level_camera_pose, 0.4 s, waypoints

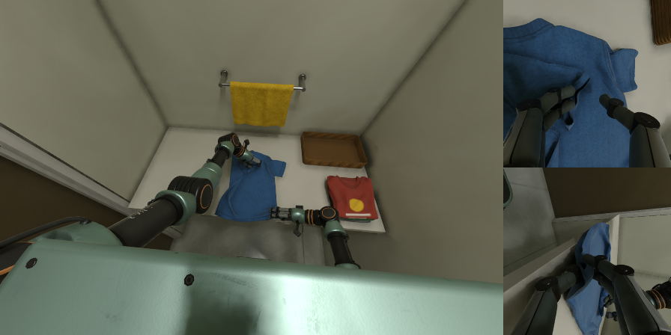R 94 752 233, -88 44 20, -43 -90 10, 0, tips 0 -6 146, 12 1 146, -12 6 148. L 15 744 498, 48 87 10, 83 -41 -37, 35, tips 0 27 145, 12 -25 146, -12 -26 146. Base. Head 5 57. Camera 790, 0 84 54, 100 0 0
R524688308412544520457410510000t500500500i500500500m500500500 L504686374548587510583459463035t500500500i500500500m500500500 B500500500 E500500

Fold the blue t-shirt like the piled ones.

R518688309412544520457410510000t500531480i500477486m500473485 B500480499
